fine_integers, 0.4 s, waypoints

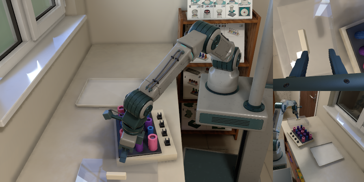R 393 593 161, 26 1 -96, 7 -100 1, 40. Base. Camera 152 1232 841, 24 -81 -53, -97 -25 -5
39311,59252,16073,-31086,-1087,-4193,4016,0,0,0

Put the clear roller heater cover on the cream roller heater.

39887,63016,14073,-30842,-2634,-4036,4016,-4,3,4
